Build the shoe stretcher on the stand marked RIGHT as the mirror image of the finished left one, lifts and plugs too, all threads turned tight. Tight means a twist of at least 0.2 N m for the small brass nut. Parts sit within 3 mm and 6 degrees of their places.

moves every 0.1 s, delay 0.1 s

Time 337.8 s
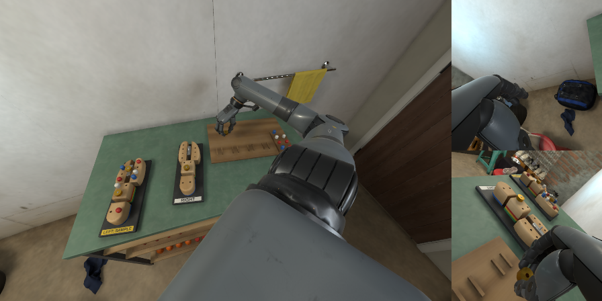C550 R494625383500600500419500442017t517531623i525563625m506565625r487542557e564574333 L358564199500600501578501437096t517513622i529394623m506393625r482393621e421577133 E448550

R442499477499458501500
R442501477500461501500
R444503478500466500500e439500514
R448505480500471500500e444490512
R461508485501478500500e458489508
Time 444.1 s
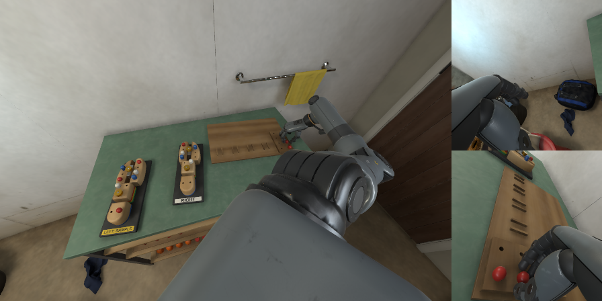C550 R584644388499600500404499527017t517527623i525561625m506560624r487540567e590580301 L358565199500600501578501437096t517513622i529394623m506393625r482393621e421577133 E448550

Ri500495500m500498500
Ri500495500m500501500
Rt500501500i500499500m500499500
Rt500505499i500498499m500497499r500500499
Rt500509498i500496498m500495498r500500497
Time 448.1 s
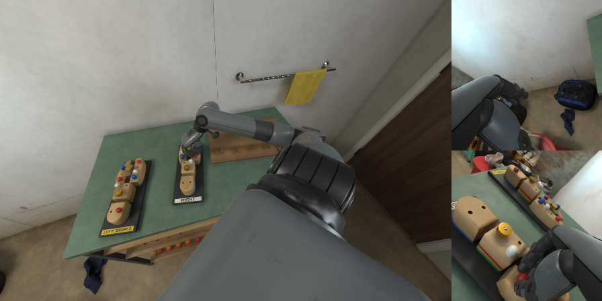C550 R463633358503600502405504470010t518531623i524557625m506557625r486543556e563585328 L358565199500600501578501437096t517513622i529394623m506393625r482393621e421577133 E448550

R500505500
R501505500
R500505500t500508498m500496498
R500504500
hold
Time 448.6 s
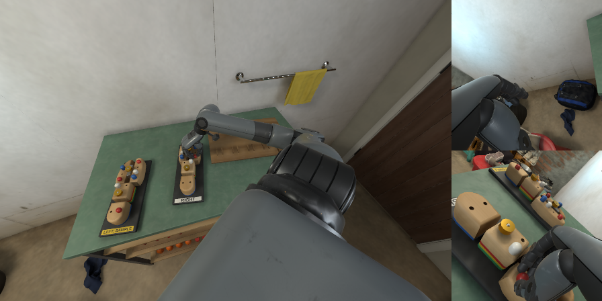C550 R462636358503600502405504470010t517530623i524557625m506556624r486543556e563586328 L358565199500600501578501437096t517513622i529394623m506393625r482393621e421577133 E448550

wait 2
Rt500505499i500498499m500498499
Rt500501500i500501500m500500501
Rt500499500m500501500
Rt500498500i500502500m500502500
Ri500503500m500503499
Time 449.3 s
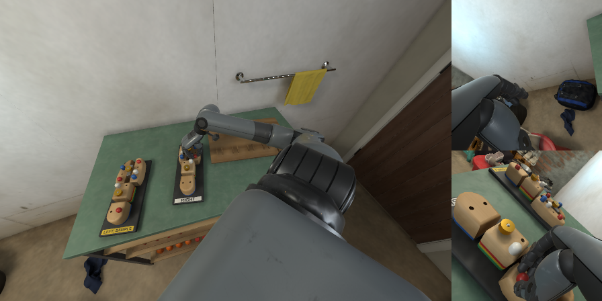C550 R462636358503600502405504470012t517529623i524557625m506557625r486543556e563586328 L358565199500600501578501437096t517513622i529394623m506393625r482393621e421577133 E448550

Rt500497500i500504500m500503500
Rt500496500i501510501m500508500r500499504
Rt500497500i501511501r500497506
Rt499500500i501511501r500498507
Rt500502500i501509500r500499505
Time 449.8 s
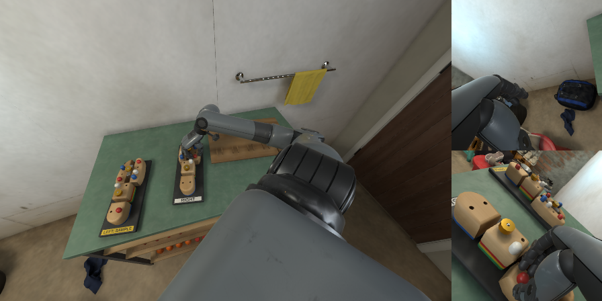C550 R462636358503600502405504470024t517525623i525564624m506566624r487541561e563585328 L358564199500600501578501437096t517513622i529394623m506393625r482393621e421577133 E448550

R500497500t500503500r500500504
R500489500t500502500i500505501r500500503
R508481505500501500500i500499501
R523478513500502500500i500495500
R539480520500503500500
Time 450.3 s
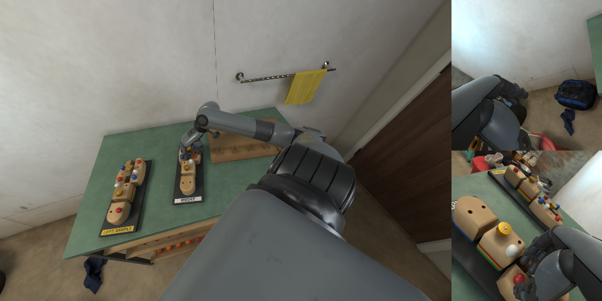C550 R465630359503600502404504471025t517527623i526571625m506566624r487540566e566582327 L358565199500600501578501437096t517513622i529394623m506393625r482393621e421577133 E448550

R552485525500504500500
R560490527500505500500
R563493525499505501500i500499500
R564495523499505501500
R564497521500506500500
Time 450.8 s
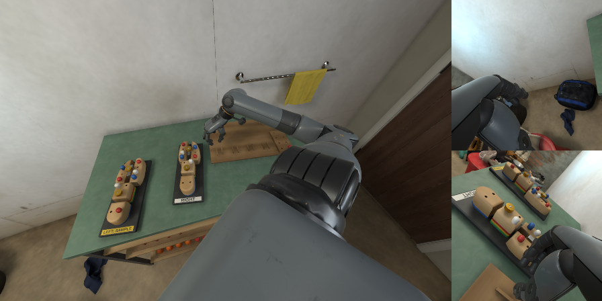C550 R494624372501600502402502479023t517527623i525566624m506566624r487540566e582577316 L358564199500600501578501437096t517513622i529394623m506393625r482393621e421577133 E448550

R565498518500506499500
R566500516499506500500
R567501513499507500500
R568502511499507500500
R568504508499507500500
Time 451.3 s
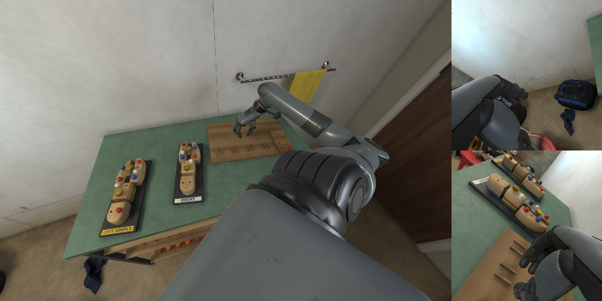C550 R530623380501600501400501491022t517527623i525566624m506566624r487540566e590576304 L358565199500600501578501437096t517513622i529394623m506393625r482393621e421577133 E448550

R568505506499506500500
R568507503499506500500e509494486
R567508500500506500500
R566511497500505500500
R563515494499504500500
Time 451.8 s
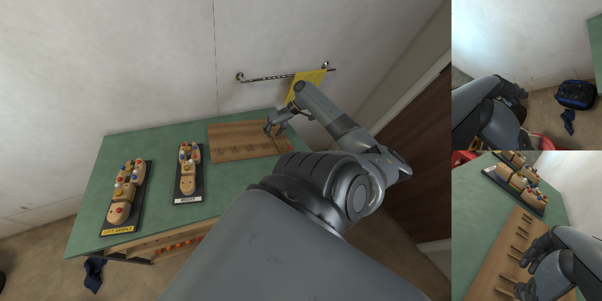C550 R566626381499600501400499502022t517527623i525566624m506566624r487540566e594575296 L358565199500600501578501437096t517513622i529394623m506393625r482393621e421577133 E448550

R551518493499504499500
R533521494
R518517496500501499500
R507508498
hold
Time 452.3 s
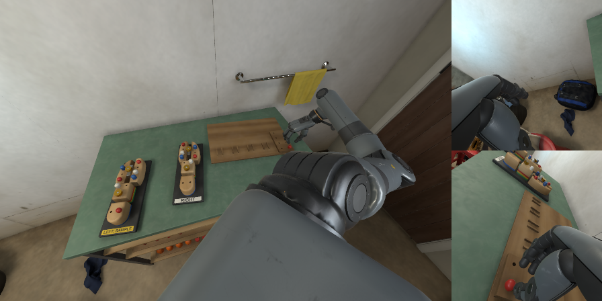C550 R586635378499600500400499507022t517527623i525566624m506566624r487540566e594577295 L358565199500600501578501437096t517513622i529394623m506393625r482393621e421577133 E448550

R499500500
hold
hold
R499511500
R499522500
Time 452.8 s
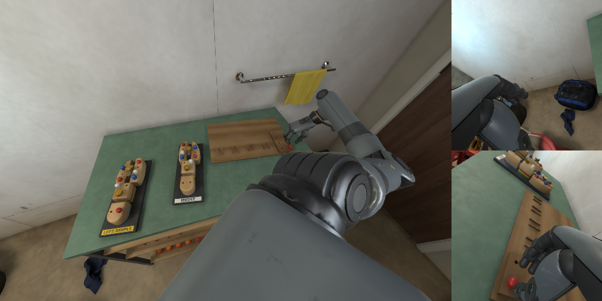C550 R586636378500600500400500506022t517527623i525566624m506566624r487540566e594577295 L358565199500600501578501437096t517513622i529394623m506393625r482393621e421577133 E448550

R500523500500500501500
R500517500
R500509500
hold
hold
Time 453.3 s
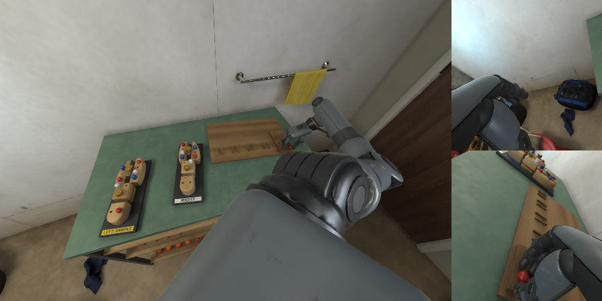C550 R585644378499600500400499506022t517527623i525566624m506566624r487540566e592580297 L358565199500600501578501437096t517513622i529394623m506393625r482393621e421577133 E448550

hold
Rt500502500i500499500m500498500
Rt500504500i500496500m500495500
Rt500504500
Rt500502500i500496500m500495500
Rt500499500i500496500m500495500
R500502500i500496500m500495500
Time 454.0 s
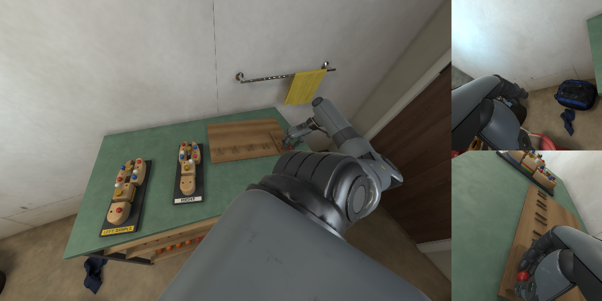C550 R585644378499600500400499507016t517529624i525563625m506561624r487540566e592580297 L358565199500600501578501437096t517513622i529394623m506393625r482393621e421577133 E448550

Ri500495500m500495500
R501502500i499495500m500500499
Ri499494500m500501500
Ri499493500
Rt500502499
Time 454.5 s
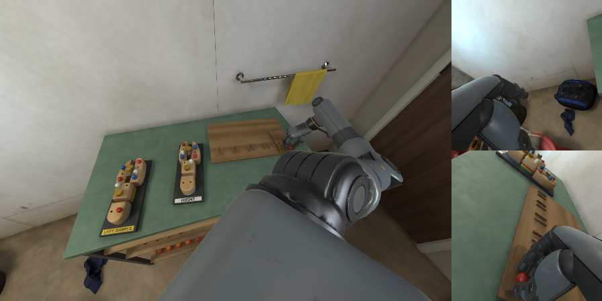C550 R585644378498600500400498506014t517528624i524558626m506558624r487540566e592580297 L358565199500600501578501437096t517513622i529394623m506393625r482393621e421577133 E448550

Rt501506499i500496498m500498499
Rt501510498i500495497m500496498r500500497
Rt501512498i499493497m500495498
R501501500t501511497i499493497r500500497
R501493500i499492497r500500497
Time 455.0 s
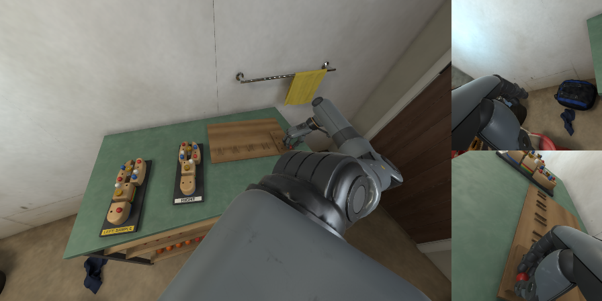C550 R585644378499600500400499507010t517531624i524557625m506557624r487540564e592580297 L358565199500600501578501437096t517513622i529394623m506393625r482393621e421577133 E448550

R499484500m500495498r500500497
R489473500500499500500r500500497e507489494
R476466498500497500500
R459468495500495500500r500501497
R447475492500494500500
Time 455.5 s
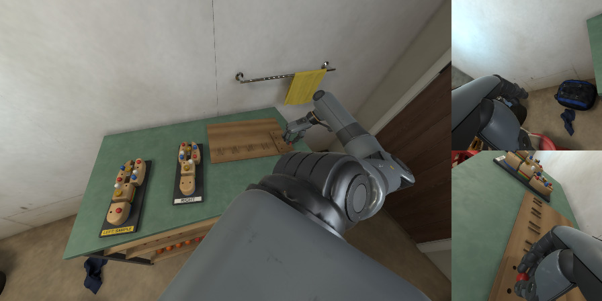C550 R578632378499600500400499504010t517530623i524557625m506557624r487541560e595576293 L358565199500600501578501437096t517513622i529394623m506393625r482393621e421577133 E448550

R441481489500494500500
R440486486500494500500i499494498r500501498e501499498
R440489484500493501500e500499501
R440491482500492501500
R440493480500492501500
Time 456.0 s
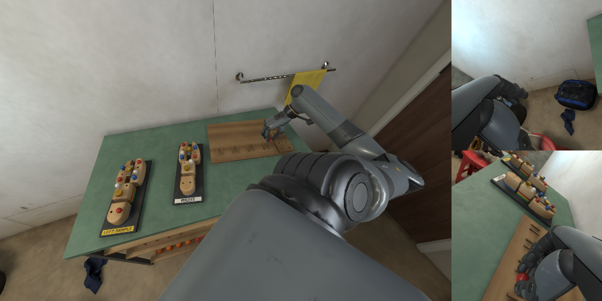C550 R547624371500600500400500491010t517530623i524557625m506557624r486542556e595576293 L358565199500600501578501437096t517513622i529394623m506393625r482393621e421577133 E448550

R441494478499492501500
R441496477499492501500
R442497476500492501500e494500516
R443498473500492501500e493499518
R443499472500492501500e490500521
